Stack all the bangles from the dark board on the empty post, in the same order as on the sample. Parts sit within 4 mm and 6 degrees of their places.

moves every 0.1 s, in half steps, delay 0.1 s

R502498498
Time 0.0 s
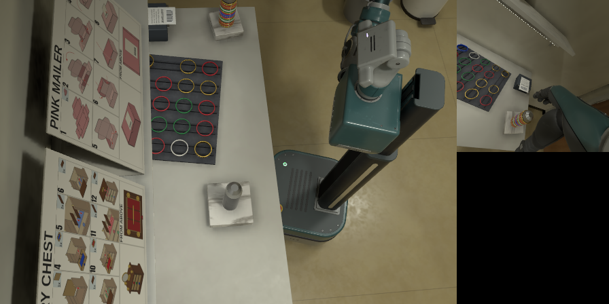C568 R551789502499600500402499520096t515488623i521606624m504606625r487607622l472604602e652762520

B497503505
B488511518
B476522535
R505496488 B465531550
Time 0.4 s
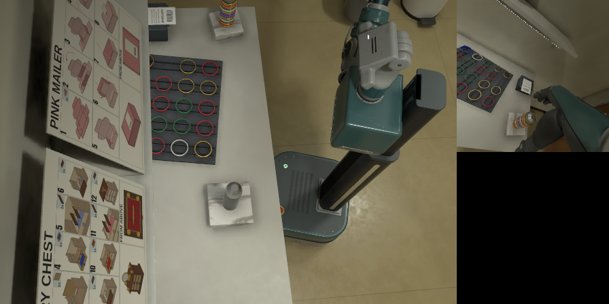C568 R550789494500600499401500515096t515488623i521606624m504606625r487607622l472604602e650762515

B458536558
B456537561
B459535558
B465529550
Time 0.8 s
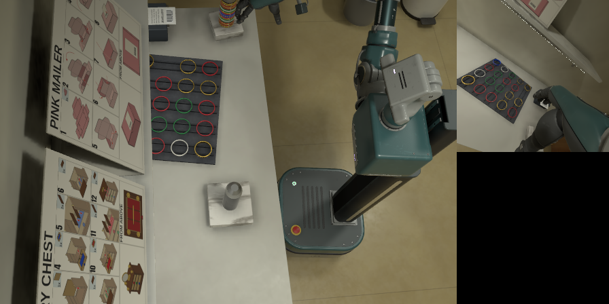C568 R552789457499600500400499497096t515488623i521606624m504606625r487607622l472604602e646762497

B475521536
B488511519
hold
hold
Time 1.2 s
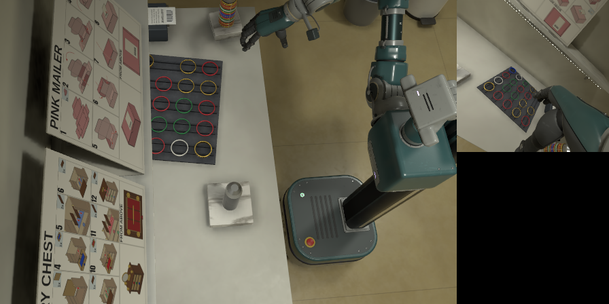C568 R554789444499600500400499490096t515488623i521606624m504606625r487607622l472604602e645763490

hold
hold
hold
hold
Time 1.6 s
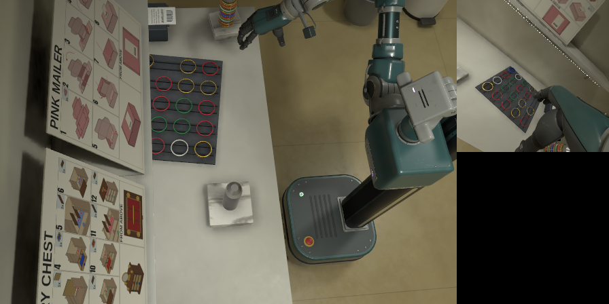C568 R553789444500600500400500490096t515488623i521606624m504606625r487607622l472604602e645762491

hold
hold
hold
R503498496i499500500m500491500r500498500
Ri497500500m500470494r500475500l501490505
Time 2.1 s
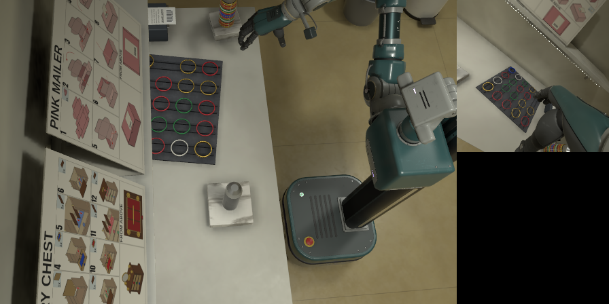C568 R553789444500600500400500490096t515488623i521606624m504606625r487607622l472604602e645762490

Ri495500500m501447474r501445484l504460505
Ri495500500m502449453r502441459l507438483
Rm502470457r502462446l506448457
Rr502487462l503476456
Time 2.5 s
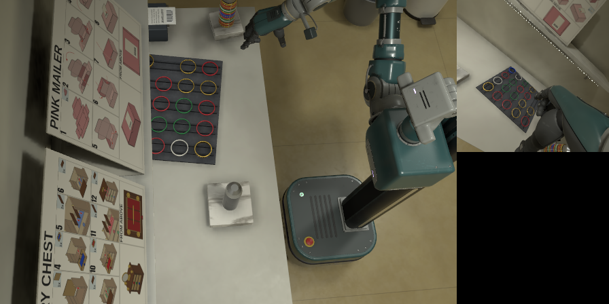C568 R554789444500600500400500490072t515488623i515605624m506545582r489541583l478542587e645762490

Rl500498473
Rm500500498r500500496l500500493
Rl501500498
Rl501500498
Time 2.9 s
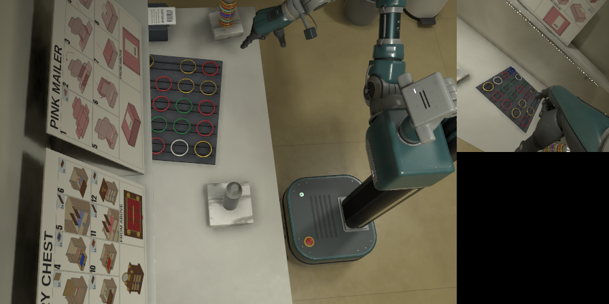C568 R554789444500600500400500490072t515488623i515605624m506544574r490540566l479539561e645762490

Rl501500498
Rl500500499
Rl500500499
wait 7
R502500500500502500500
R500506508498506500500
R498516520496512499500
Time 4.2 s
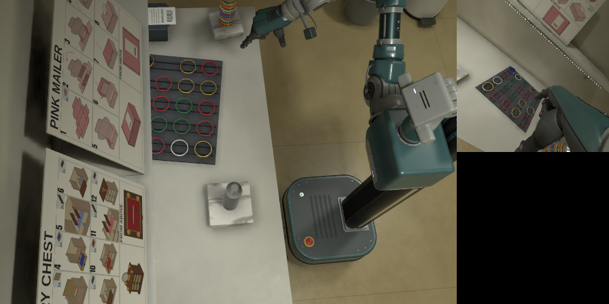C568 R553789445500600499400500492072t515488623i515605624m506544574r490540566l479539559e645762491

R495526534492518498500e500538520
R494538544490524498500e497554528
R490550551489532496500e494562529
R488562553487536495500e492570529
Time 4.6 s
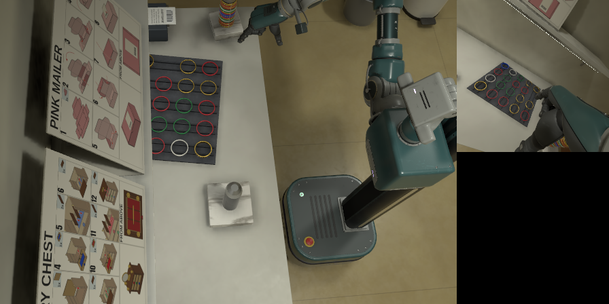C568 R551799456501600490401502513072t515488623i515605624m506544574r490540566l479539559e645772496

R486576552485540495500e488580528
R483588548483544493500e481592527
R477600536483546493500e471598521
R470608521485546493500e462602515
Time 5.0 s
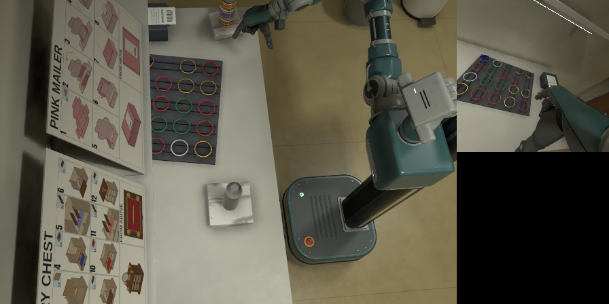C568 R547816464501598478409510539072t515488623i515605624m506544574r490540566l479539559e641790501

R465610501487544495500e450602505
R461610482489542496500e442604497
R457608461490542498500e434602485
R451594439493538503500e429592476
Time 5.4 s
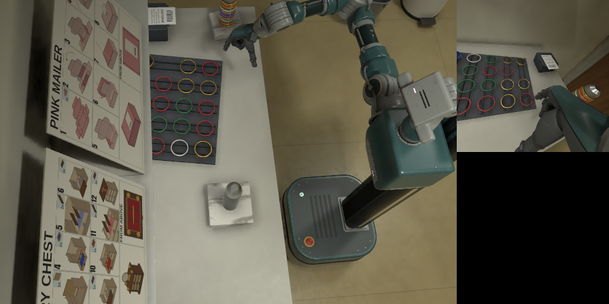C568 R537842460494595468428518567072t515488623i515605624m506544574r490540566l479539559e629813500

R450582423497536507500e425582467
R450568409498532512500e419572456
R453550397499528516500e417564447
R455532387498524520500e418554441
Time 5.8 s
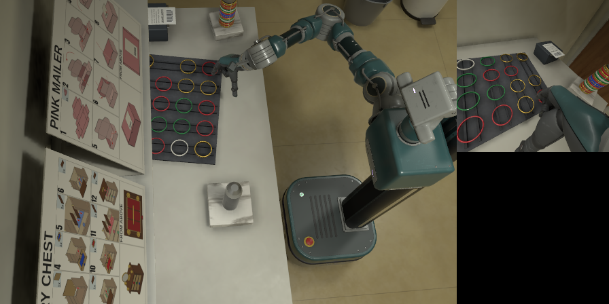C568 R527855443481593469442515580072t515488623i515605624m506544574r490540566l479539559e611829491

R459514384497522526500e420540438
R466502383497518528500e427530437
R475490387496514530500e433522436
R482480395496510530500e440514440
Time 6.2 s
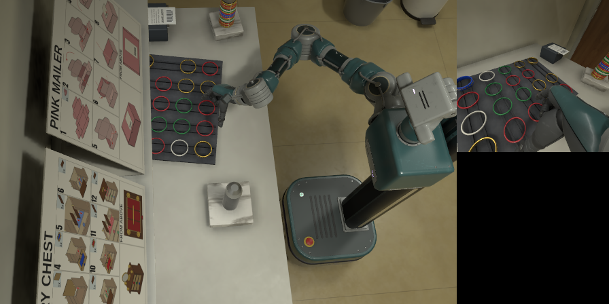C568 R518856419460587470451507587072t515488623i515605624m506544574r490540566l479539559e594836477

R488476406494508529500e450510443
R492476417495506526500e457504451
R497476430496504522500e465498459
R500478447495504517500e476498469
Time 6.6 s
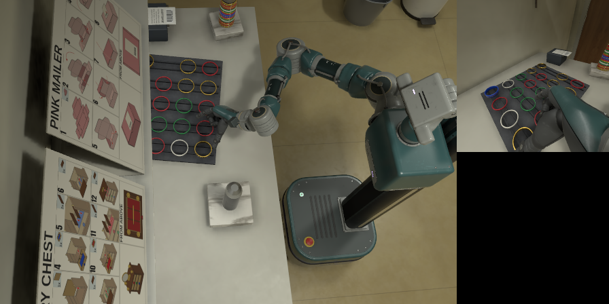C568 R515851401443576470454501589072t515488623i515605624m506544574r490540566l479539559e584837465

R503484464495502513500e485498481
R504492480
hold
hold
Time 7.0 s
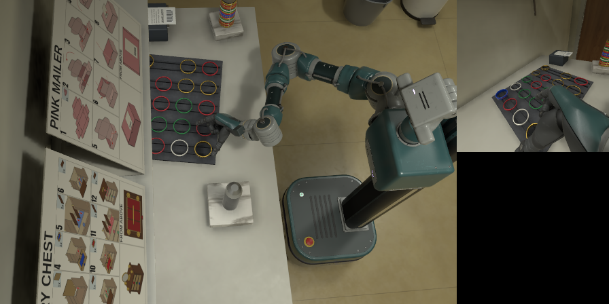C568 R515848396438572469455500589072t515488623i515605624m506544574r490540566l479539559e581837462

R502500498
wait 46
R500502498i500498501
R500514500t500506502i500490502
R498530502t500511501
R497548504t500511501
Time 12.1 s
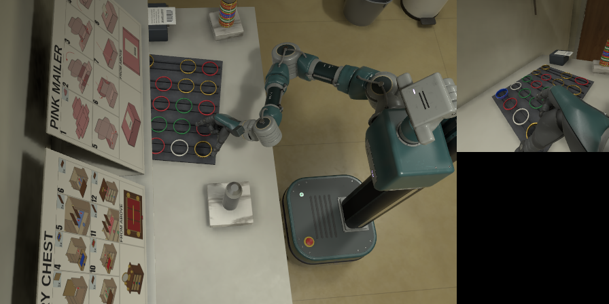C568 R514852396438572469455500589062t515493625i515597626m506544574r490540566l479539559e583839462

R497562504500502502500t500504500i500496500
R497562504t500504500i500497500e517520507
R500556500502500502500t500507501i500493501m500500499r500500499
R502542500t500501500i500499500m500499500r500501500
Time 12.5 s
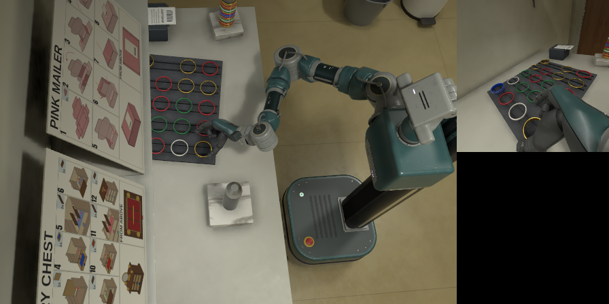C568 R513865397437572469456500590051t515501625i515592626m506544574r490540566l479539559e586843463

R502528498t500505500i500495500m500500499r500500499
R502512498t500513500i500487500m500500497r500500497l500501498
Rt500501500i500499500m500501500r501500500l500501500
Rt500495499i500507499m500500501r500500501l500500501
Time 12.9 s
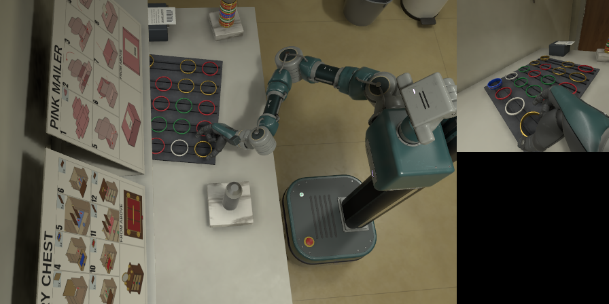C568 R513869397437572469456499590038t515510625i515583626m506544572r490540564l479539558e587845463

Ri500510499m500500502
hold
hold
hold
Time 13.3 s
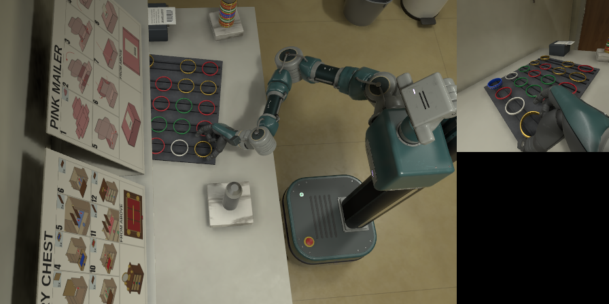C568 R513868397437572469456499590051t515502624i515592625m506544574r490540566l478539560e587845463

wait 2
R504512501t500507500i500494500
R506524503500500498500i500489500
R506528503t500507500i500495500
R504522499t500506500i500495500
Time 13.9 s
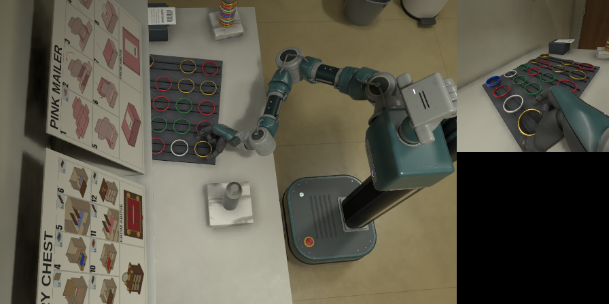C568 R514873398438572470456500590040t515509624i515584625m506544574r490540566l478539560e588846464

R502512498t500503500
Rt500506500i500493500m500500498r500501498l501500498
Rt500500501i500499500m500500501r500501500l501500500
Rt500505500i500495500m500500499r500500499l500500499
Rt500506500i501495500m500500497r500500497l500500498
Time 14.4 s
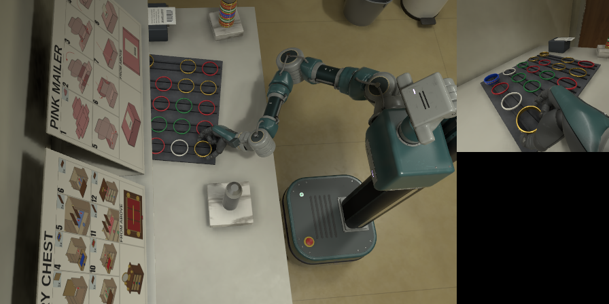C568 R514874398438572470456500590037t515511625i515582625m506544574r490541565l479539559e589847464

Rt500507500i500494500r500500497
Rt500507500i500493500m500500497r500500497l501501497
Rm500500497r500500497
R502496498m500500497l501501498
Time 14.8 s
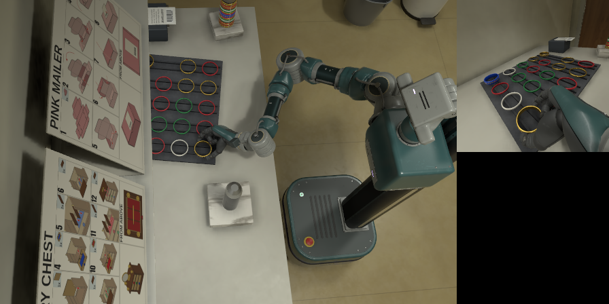C568 R514874398438572470456500590036t515512625i515581626m506544569r490540561l479540556e589847464

R503486496i501493499m500500497r500501497l500500498
R503470496e491484504
R503448493500496500500e488476508
R506430489498490502500t501507499m500501498r500501499l500501499e490472510
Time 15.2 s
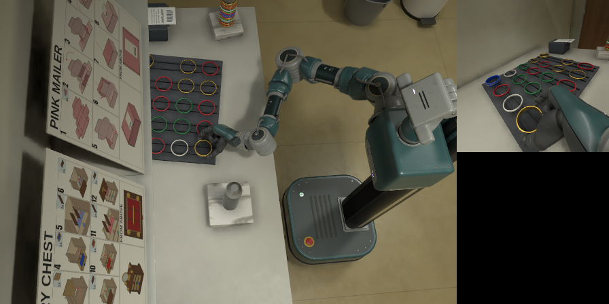C568 R514868397438572469455500589036t515511625i515581625m506544567r490541559l479540554e587844464

R510416480498482502500e489466512
R514406468498472502500e489462514
R518408459497466504500t500506500i500495500e491464513
R521416453495464503500t500505500m500499501e493466513
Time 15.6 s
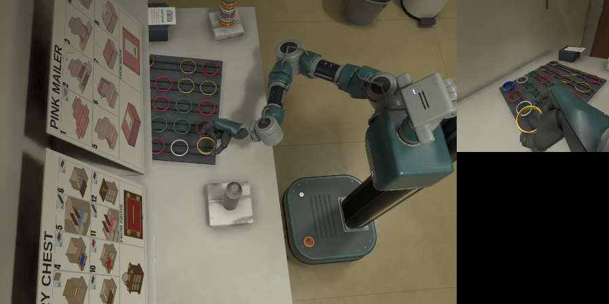C568 R518848389445570454437501577036t515511624i515581625m506545565r490542558l478541553e585837467

R522424449495464503500t500504500i500496500m500499502r500500501l500500501e492468509
R522430447495462503500t501505500
R523436445497462504500i501494500
R525440444497462504500t501506500
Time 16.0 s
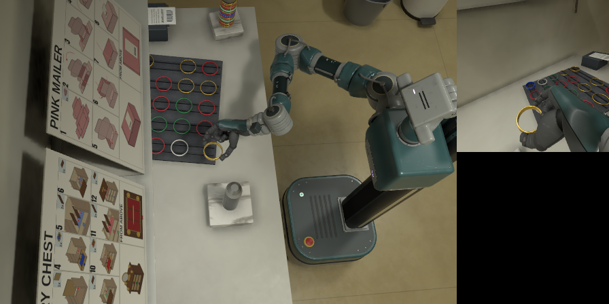C568 R523833378459568439418501557036t515511625i515581625m506544567r490542559l478541554e583831467

R527442434495462503500t500507500i500493500
R531448426495464503500m500500499l501500499e479482480
R534462419495468503500r500500499e475486471
R534474419498472502500
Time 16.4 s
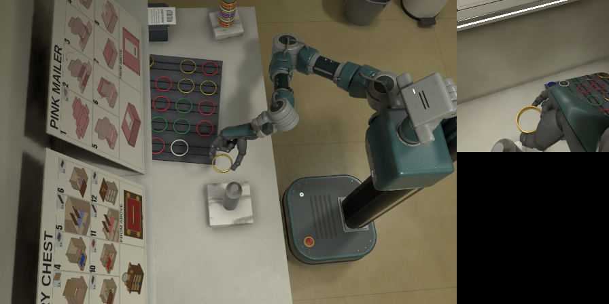C568 R529824364472565429407501537036t515512625i514581626m506544566r490542559l479541553e578827462

R530490428498478502500
R526502442498486502500
R519514463
R512516480
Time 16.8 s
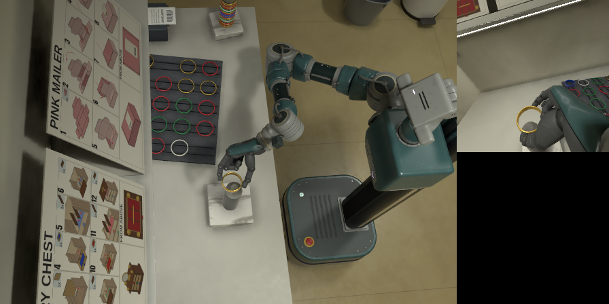C568 R535824351480564426404500526036t515512625i514581626m506544566r490542558l479541553e574829455

R506510491t500506499i501494499
hold
Rr499500501
Rt501505500i501495500m500500501l500500501
